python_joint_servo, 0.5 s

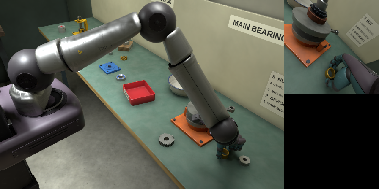R joints 34 71 -21 77 -89 -43 60, 529 -362 19, 0 0 -100, 99 10 0, 38, tips 15 21 124, 24 73 125, 6 74 125, -10 41 58, -22 41 53. Torso joints 813. Base. Camera -71 -602 692, 53 62 -58, 75 -66 -1
arm.servo_j([0.597, 1.240, -0.362, 1.337, -1.555, -0.751, 1.055])
arm.gripper.move(0.038)
arm.move_thumb(0.015, 0.021, 0.124)
arm.move_index(0.024, 0.073, 0.125)
arm.move_middle(0.006, 0.074, 0.125)
arm.move_ring(-0.010, 0.041, 0.058)
arm.move_little(-0.022, 0.041, 0.053)
torso.move(0.813)
base.move(0.000, 0.000, 0.000)

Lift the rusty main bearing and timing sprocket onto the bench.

arm.servo_j([0.548, 1.084, -0.421, 1.420, -1.643, -0.796, 1.164])
arm.gripper.move(0.063)
arm.move_thumb(0.015, 0.007, 0.124)
arm.move_index(0.024, 0.086, 0.125)
arm.move_middle(0.007, 0.086, 0.125)
arm.move_ring(-0.010, 0.040, 0.065)
arm.move_little(-0.022, 0.040, 0.058)
